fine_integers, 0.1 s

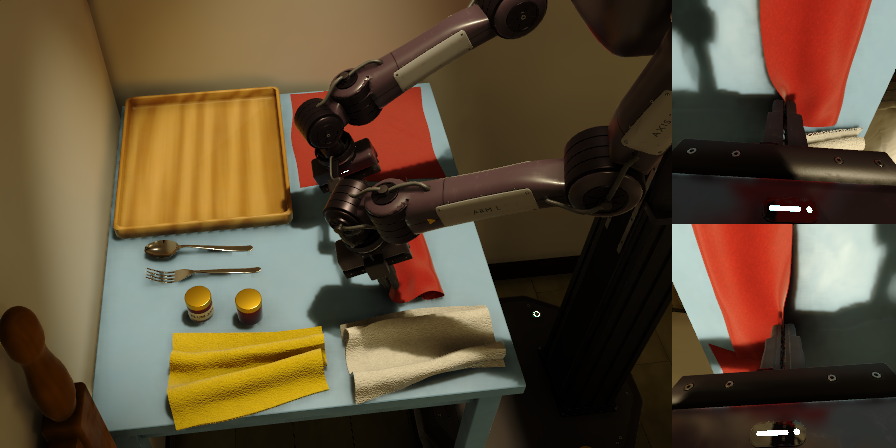R 377 -131 22, -41 0 -91, 91 0 -41, 2. L 365 66 22, -34 0 -94, -94 1 34, 2. Base. Camera 549 809 1039, -8 -65 -75, -99 12 0
37653,-13095,2250,-19945,-19899,4264,220,36459,6575,2185,20283,-20408,-3561,177,0,0,0

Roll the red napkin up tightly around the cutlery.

37631,-13098,2267,-19943,-19899,4268,1620,36429,6570,2211,20282,-20405,-3563,1577,-7,-2,0
